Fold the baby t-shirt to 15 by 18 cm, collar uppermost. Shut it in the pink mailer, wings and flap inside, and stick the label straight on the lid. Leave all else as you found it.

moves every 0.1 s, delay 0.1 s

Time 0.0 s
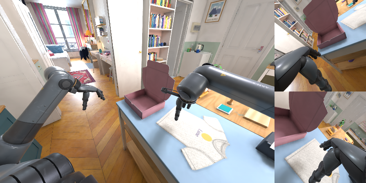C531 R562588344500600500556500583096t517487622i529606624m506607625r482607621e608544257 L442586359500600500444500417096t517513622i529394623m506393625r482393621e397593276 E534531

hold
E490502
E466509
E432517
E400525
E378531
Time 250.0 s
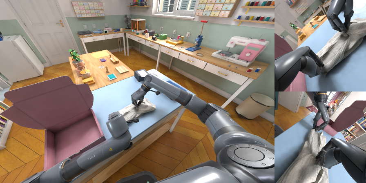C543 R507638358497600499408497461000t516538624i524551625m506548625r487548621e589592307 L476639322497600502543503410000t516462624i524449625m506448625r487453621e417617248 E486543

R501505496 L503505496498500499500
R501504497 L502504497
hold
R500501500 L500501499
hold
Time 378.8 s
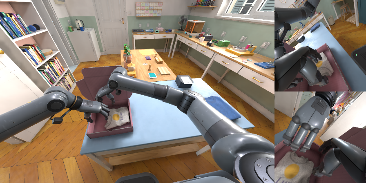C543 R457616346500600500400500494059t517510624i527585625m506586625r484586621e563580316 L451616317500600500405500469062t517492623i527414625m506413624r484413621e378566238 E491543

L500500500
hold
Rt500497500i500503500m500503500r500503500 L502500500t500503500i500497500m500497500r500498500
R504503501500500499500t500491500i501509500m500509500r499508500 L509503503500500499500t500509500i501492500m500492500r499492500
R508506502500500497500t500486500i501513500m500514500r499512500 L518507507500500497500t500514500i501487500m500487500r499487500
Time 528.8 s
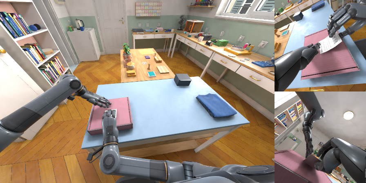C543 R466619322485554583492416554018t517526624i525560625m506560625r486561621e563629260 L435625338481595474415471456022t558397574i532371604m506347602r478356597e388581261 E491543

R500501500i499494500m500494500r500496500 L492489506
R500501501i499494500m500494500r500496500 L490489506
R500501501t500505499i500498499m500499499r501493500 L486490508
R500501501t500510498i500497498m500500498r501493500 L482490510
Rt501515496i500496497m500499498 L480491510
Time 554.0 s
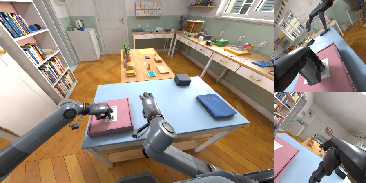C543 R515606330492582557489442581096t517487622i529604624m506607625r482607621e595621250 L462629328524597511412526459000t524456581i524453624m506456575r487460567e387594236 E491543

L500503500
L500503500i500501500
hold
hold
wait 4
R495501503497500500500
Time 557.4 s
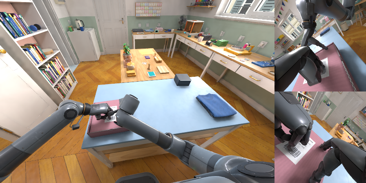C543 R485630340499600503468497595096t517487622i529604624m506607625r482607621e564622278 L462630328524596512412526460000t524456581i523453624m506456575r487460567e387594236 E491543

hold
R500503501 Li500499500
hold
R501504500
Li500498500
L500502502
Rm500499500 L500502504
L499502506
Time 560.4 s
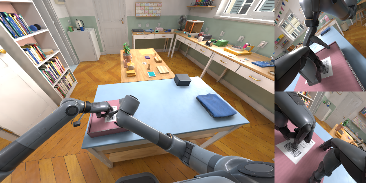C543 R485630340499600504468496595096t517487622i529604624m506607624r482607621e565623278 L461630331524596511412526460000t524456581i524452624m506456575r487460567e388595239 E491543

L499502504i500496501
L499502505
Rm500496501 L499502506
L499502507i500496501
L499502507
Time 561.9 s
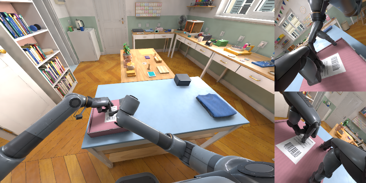C543 R485630340499600504468496595096t517487622i529604624m506607624r482607621e564623278 L460630341524597511412526460000t524456581i524451624m506456575r487460567e390596246 E491543

Rt500501500 L498502509
Rt500502500 L499502508
Rt500502500m500495501 L499502507
Rt500502500 L498502507
Rt500503501 L498502507
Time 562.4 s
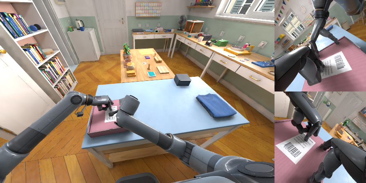C543 R485630340499600504468496595096t517489621i529604624m506607624r482607621e565623278 L459630344524597511412526460000t524456581i524450625m506456575r487460567e391596249 E491543

Rm500495502 L499502506i500497500
L499502505
Rt500502500 L499502505
Rt500502500
Rm500495501
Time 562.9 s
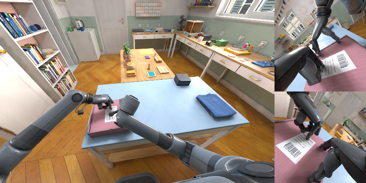C543 R485630340499600504468496595096t517491622i529604624m506607625r482607621e564623278 L459630347523597512412526460000t524456581i524451625m506456575r487460567e392596251 E491543

Rt500502501
hold
hold
Rt500501500
Rm500496500
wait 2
R500502500 L500500501
R500500500 L500498501i500497500
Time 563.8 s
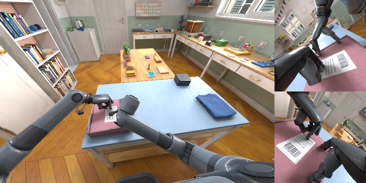C543 R485630340499600504468496595096t517492622i529605624m506607624r482607621e564623278 L459630347523597512412526460000t524456581i524451625m506456575r487460567e392596251 E491543

R501497500 L500496501i500497500
R501494500t500498500m500496501 L500493500i500499500
R500491500t499495499m500500501 L500491500i500502500
R500489500m500503500 L500490500
R501488500 L499488500500498500500
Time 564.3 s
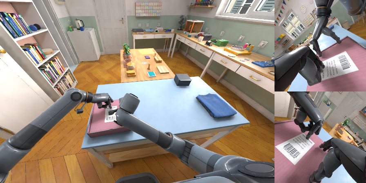C543 R485628340499600503468497595096t517490622i529605624m506603625r482607621e563622278 L459627347523597512412526459000t524456581i524452624m506456575r487460567e392595252 E491543

R503486500501501501500 L496486499500496500500i500501500
R509483501502501501500t500499500m500501499 L490483498499494500500
R517480502503502501500 L484481497499492500500
R524479504503502500500 L477478496500491501500
R529478505503502500500 L472478494499491501500
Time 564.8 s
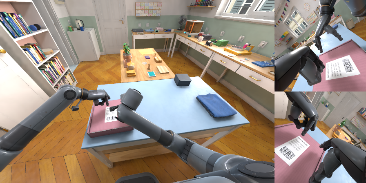C543 R489619340498600505470494595096t517487621i529605624m506606624r482607621e564621280 L454619346522597513416526452000t524456581i524452624m506456575r487460567e389592249 E491543

R531478505503502501500 L471478493499490501500
R532479505504502501500 L470478491499489501500
R534480506504502501500 L468479489499488501500
R536480507504503500500 L467480488499488500500
R537481507504503500500 L465480486499488500500
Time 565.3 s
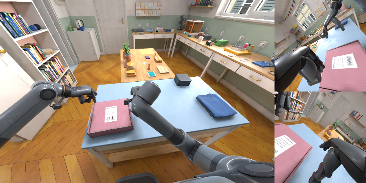C543 R506607344496599512474487596096t517487621i529605624m506607624r482607621e572621279 L438606342518597516427524435000t524456581i524452624m506456575r487460567e382583237 E491543

R538483507504503501500e520498495 L463481485499488501500
R540483508504502501500 L463482484499489501500
R540484508503502501500 L463483483499490501500e498488472
R539486508503502500500 L462484483499490501500
R538487508503502500500 L463486484499491501500
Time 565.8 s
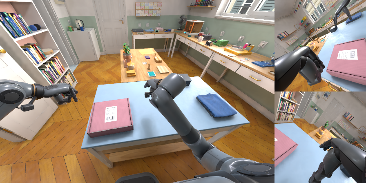C543 R527597348495598519478480596096t517487621i529605624m506607624r482607621e581620276 L418596333513597518443523421000t524456581i524452624m506456575r487460567e379576221 E491543

R536488508503502501500 L465487484499492501500
R534490507503502500500 L468488485499492501500
R531491506503502500500 L471490486499493501500
R526493506 L474492488500494501500
R515496504501501500500 L484495493
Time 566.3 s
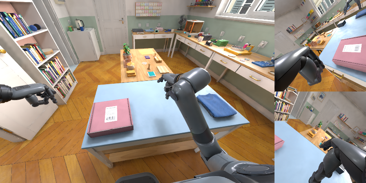C543 R544592352495597524481475595096t517487621i529605624m506607624r482607621e587619272 L401589326510598519455522413000t524456581i524452624m506456575r487460567e381577211 E491543

R505499501 L495499498499499500500
hold
hold
hold
Lt499500506i501493502m500500503r500500501
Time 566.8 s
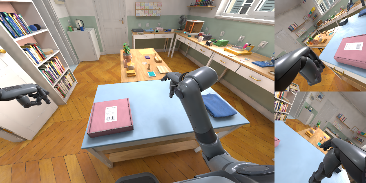C543 R550590353495597526482474595096t517487621i529605624m506607624r482607621e588619271 L396588323509598519459521411000t524456581i524452624m506456575r487460567e382578210 E491543

Lt498507526i502480504m500498517r500501511
Lt495530541i504460504m500478540r500492535
Lt494553534i504454499m500452545r497459552
Lt496547517m500441530r496441543
Lt498530502i502481496m500456510r496448519
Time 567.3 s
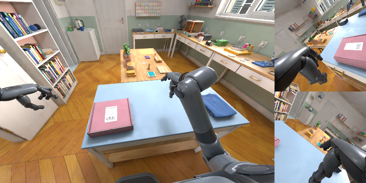C543 R550590353495597526482474595096t517487621i529605624m506607624r482607621e588619271 L396588323509598519458521411058t518492624i528409627m506426621r486440614e382578210 E491543

Lt499513498i501489497
Lm500493499r499486498
Lr499491498
hold
hold
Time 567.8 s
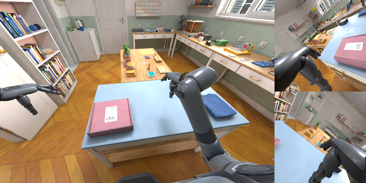C543 R550590353495597526482474595096t517487621i529605624m506607624r482607621e588619271 L396588323509598519458521411096t517513622i529394623m506393625r482395621e382578210 E491543

Lr500499500
hold
hold
hold
hold
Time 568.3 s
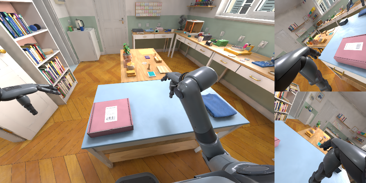C543 R550590353495597526482474595096t517487621i529605624m506607624r482607621e588619271 L396588323509598519458521411096t517513622i529394623m506393625r482393621e382578210 E491543

hold
hold
hold
hold
hold
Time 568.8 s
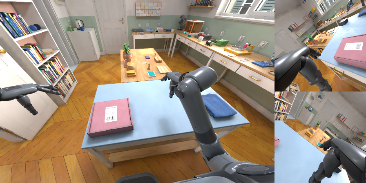C543 R550590353495597526482474595096t517487621i529605624m506607624r482607621e588619271 L396588323509598519458521411096t517513622i529394623m506393625r482393621e382578210 E491543

done
